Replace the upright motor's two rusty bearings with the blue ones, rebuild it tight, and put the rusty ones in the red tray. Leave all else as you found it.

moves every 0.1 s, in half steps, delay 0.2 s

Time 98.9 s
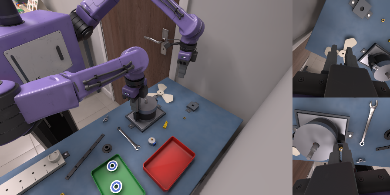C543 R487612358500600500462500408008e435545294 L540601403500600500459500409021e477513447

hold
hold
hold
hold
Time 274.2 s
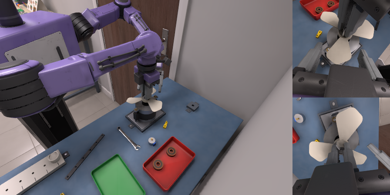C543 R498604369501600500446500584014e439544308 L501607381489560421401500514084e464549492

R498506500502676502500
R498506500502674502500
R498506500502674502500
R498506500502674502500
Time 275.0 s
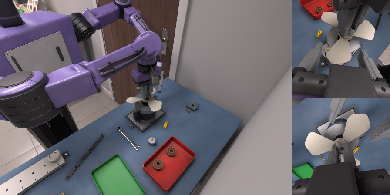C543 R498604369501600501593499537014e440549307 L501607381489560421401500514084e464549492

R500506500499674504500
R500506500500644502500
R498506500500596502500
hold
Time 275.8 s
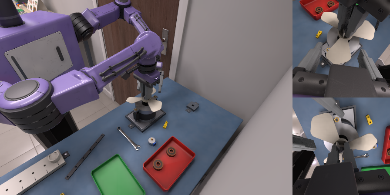C543 R498604369501600500569499428014e440555307 L501607381489560421401500514084e464549492

R500500500500500500500
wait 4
R500500500500500500534 L500500500500500500464
hold
hold
hold
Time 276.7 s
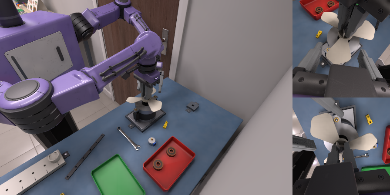C543 R498604369501600500569499428023e440555307 L501607381489560421401500514075e464549492

R500500500500480500500 L500502500
R498502500500440500500 L500506500
R498504500500398500500 L500512500
R498504498500366500500 L500516500
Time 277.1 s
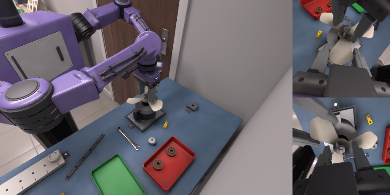C543 R498604369501600500570499428048e440555307 L501607381489560421401500514052e464549492

R500500498500352500500 L500516500
R500500498500348500500
R500500498500346500500
R502500498500346500500
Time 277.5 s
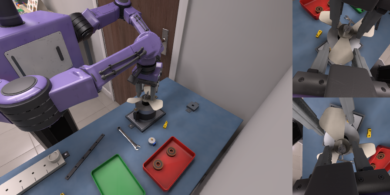C543 R497604369501600500597499477048e440552307 L501608381489560421401500514052e464550492

R502500500500344500500
R504500499500344500500 L500514498502500500500
R505502495500344500500 L498512498
R503500496500346500500
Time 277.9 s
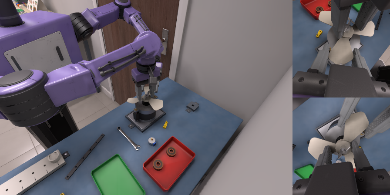C543 R497604369500600500586500552048e440549307 L501608381489560420401500513052e464550492

R503500496500346498500
R502500498500346500500
R502500498502344500500
R502498500500344500500
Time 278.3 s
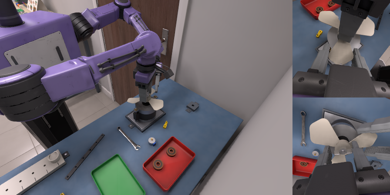C543 R497604369500600500524500597048e439546308 L501608381489559420401501514052e464550492

R502500498500364500500
R502500498500406500500
R502500498500448500500
hold
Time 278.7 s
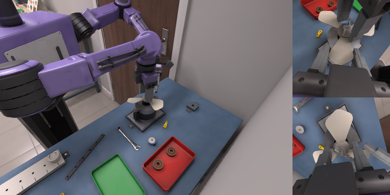C543 R497604369500600500449500586048e439544308 L501608381489559420401501514052e464550492

hold
hold
hold
hold
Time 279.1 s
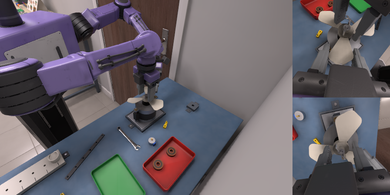C543 R497604369500600500431500573048e439543308 L501608381489559420401501514052e464550492

hold
hold
R504502499
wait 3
R502502498502500500460
R502502498502500500460
R502502498500500500466
hold
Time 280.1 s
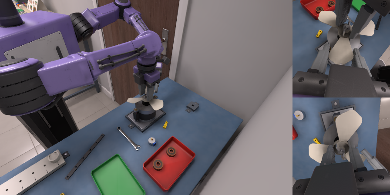C543 R498604369500600500431500572019e439543308 L501608381489559420401501514052e464550492

R500502498500504500500
R502504498500532500500
R502506498500570502500
R502506498500602502500
R503506496502622502500
